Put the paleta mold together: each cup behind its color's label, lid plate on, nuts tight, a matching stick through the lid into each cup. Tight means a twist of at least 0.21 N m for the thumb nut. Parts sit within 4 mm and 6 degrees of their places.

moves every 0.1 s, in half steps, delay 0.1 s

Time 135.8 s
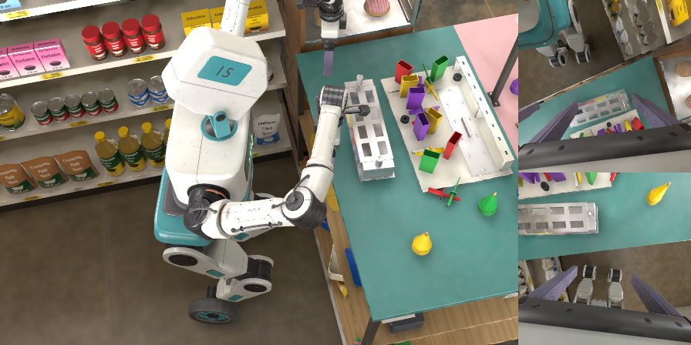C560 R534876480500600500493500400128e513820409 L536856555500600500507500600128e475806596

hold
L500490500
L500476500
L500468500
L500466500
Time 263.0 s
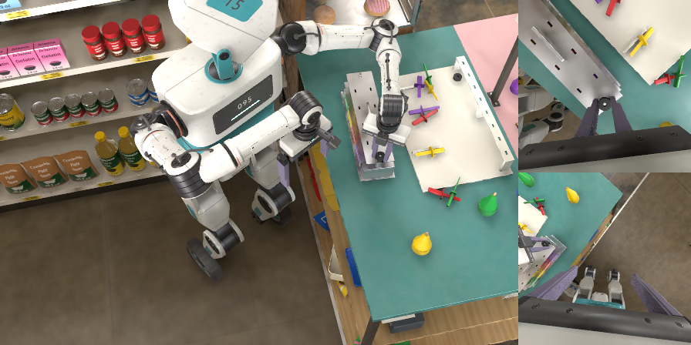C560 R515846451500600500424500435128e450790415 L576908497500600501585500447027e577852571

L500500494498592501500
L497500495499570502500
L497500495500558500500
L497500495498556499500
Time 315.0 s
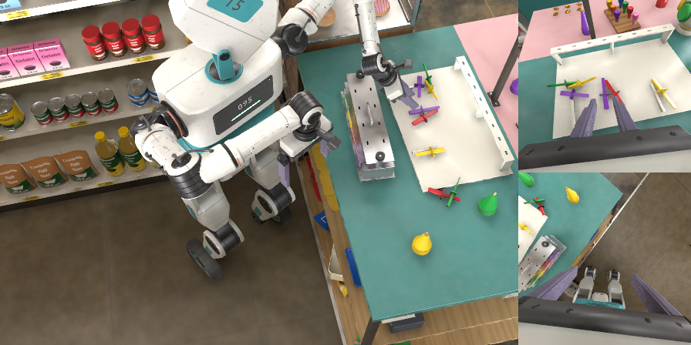C560 R515846451500600500424500435128e450790415 L610917555559581507513500401038e554815608

hold
L498502499
hold
L500500500
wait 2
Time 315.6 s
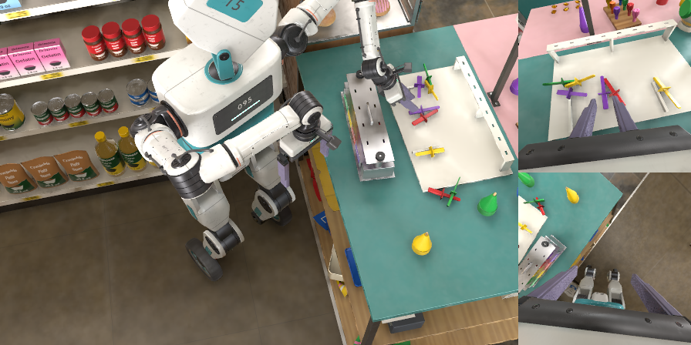C560 R515846451500600500424500435128e450790415 L610920555559581507512500401038e556818607

L504516501498500499500
L508532500
L510538501498500499500
L511538499
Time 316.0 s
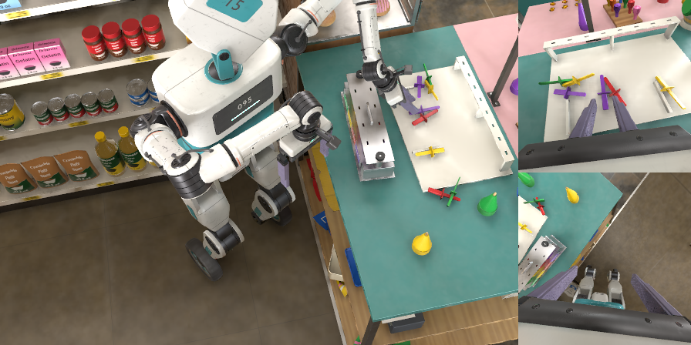C560 R515846451500600500424500435128e450790415 L611924555559581506512499401038e558819606

L512534502
L510528501
hold
L500504500
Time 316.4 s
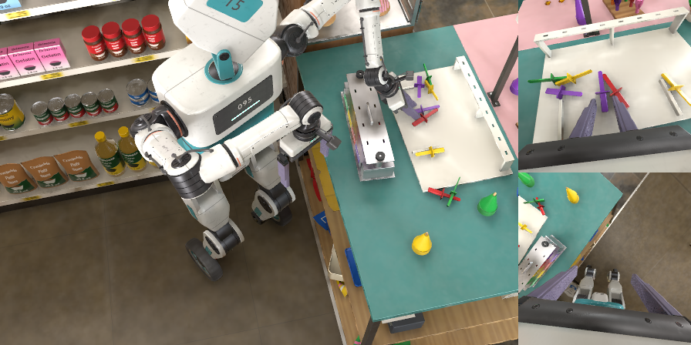C560 R515846451500600500424500435128e450790415 L614931555559580506512498401038e561824604

hold
L500500500500500500471
hold
hold
hold
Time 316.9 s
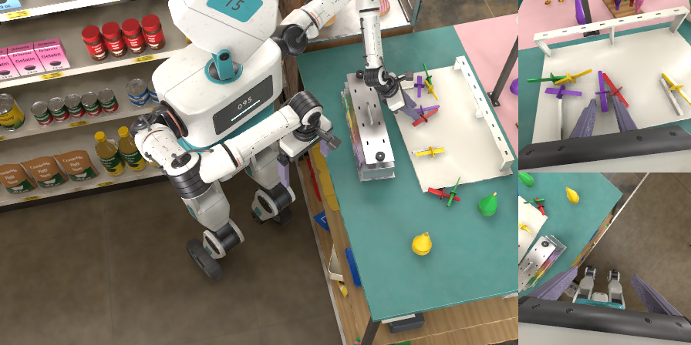C560 R515846451500600500424500435128e450790415 L614931556559580506512498401038e561824604

hold
hold
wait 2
L500482500
L500462500
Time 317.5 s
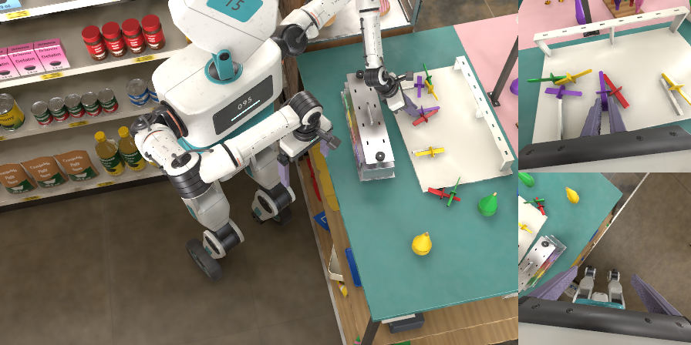C560 R515846451500600500424500435128e450790415 L614931556559580506512498401015e561824604

L498440499501500504500
L498426499499500510500
L490428497499500525500e463460524
L484434491497500537500e469470520
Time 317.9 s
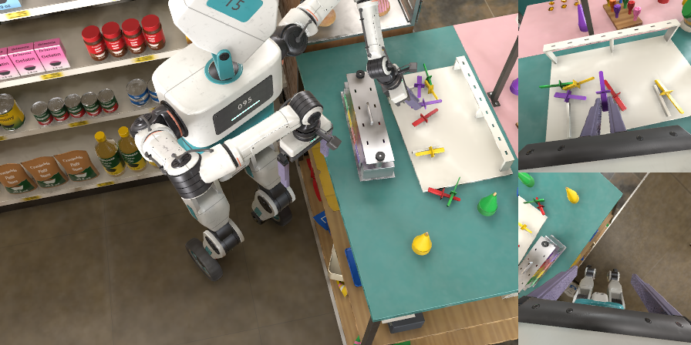C560 R515846451500600500424500435128e450790415 L613919556556583506513499401015e556816607

L479434485495500544500e483486509
L470434476493500556500e504512499
L458430466492502567500e529536486
L445432454490502572500
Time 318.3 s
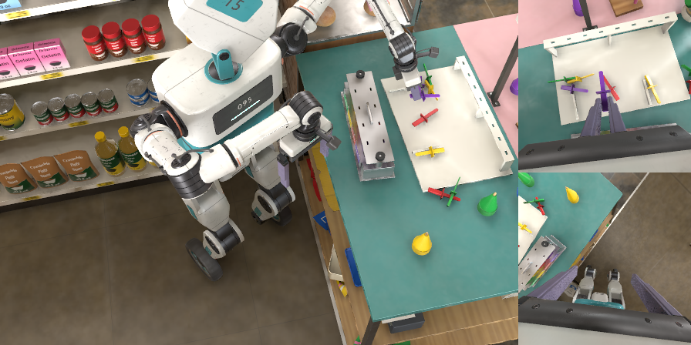C560 R515846451500600500424500435128e450790415 L609903553526597503513500401015e552814610

L436434443491502577500
L428442434493502577500
L424452433494502575500
L440468444494502561500
